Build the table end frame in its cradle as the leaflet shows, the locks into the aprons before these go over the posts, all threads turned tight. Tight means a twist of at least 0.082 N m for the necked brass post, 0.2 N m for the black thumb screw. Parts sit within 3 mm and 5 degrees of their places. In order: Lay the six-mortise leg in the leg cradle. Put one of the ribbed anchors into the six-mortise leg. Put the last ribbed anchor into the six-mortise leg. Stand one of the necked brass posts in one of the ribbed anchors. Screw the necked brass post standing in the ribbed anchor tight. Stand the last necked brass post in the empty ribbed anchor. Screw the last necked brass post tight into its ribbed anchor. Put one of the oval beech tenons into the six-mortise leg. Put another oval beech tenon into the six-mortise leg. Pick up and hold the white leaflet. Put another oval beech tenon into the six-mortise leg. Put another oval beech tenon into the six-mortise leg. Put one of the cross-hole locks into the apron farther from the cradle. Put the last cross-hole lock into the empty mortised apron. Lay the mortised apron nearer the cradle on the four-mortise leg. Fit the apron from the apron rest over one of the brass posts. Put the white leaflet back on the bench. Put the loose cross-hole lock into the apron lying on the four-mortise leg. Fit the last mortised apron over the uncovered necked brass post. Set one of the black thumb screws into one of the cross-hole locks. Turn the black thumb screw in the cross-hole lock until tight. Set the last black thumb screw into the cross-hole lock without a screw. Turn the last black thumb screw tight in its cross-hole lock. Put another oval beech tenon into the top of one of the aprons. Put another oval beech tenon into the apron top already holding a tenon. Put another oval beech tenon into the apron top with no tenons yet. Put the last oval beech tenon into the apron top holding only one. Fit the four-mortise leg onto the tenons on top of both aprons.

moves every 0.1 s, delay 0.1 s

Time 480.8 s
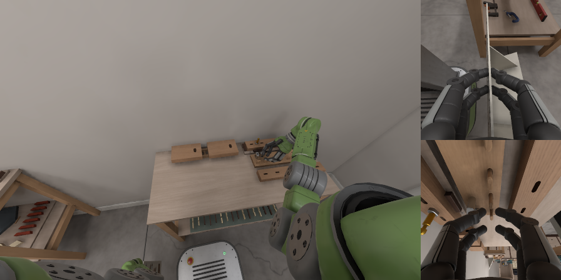C548 R581661365450586492515500401015t519485647i518516646m482516646r482485647e576602303 L420756200510571430401502488000t519503645i518491645m482491645r482504645e454647234

R501510499
R500507499
hold
hold
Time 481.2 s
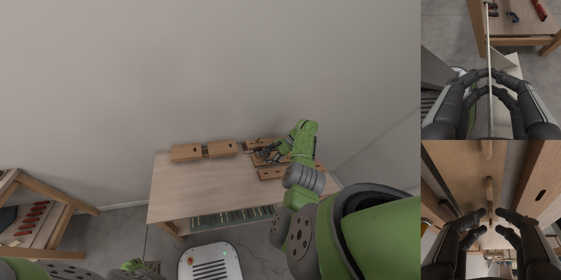C548 R581666365450586491516499401015t519485647i518516646m482516646r482485647e576604303 L420755200510571430401501488000t519503645i518491645m482491645r482504645e455647234

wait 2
Rt500504500i500498500m500498500r500503500
Rt500506500i500495500m500495500r500505500
Rt500506500
Rt500506500i500495500m500495500r500505500
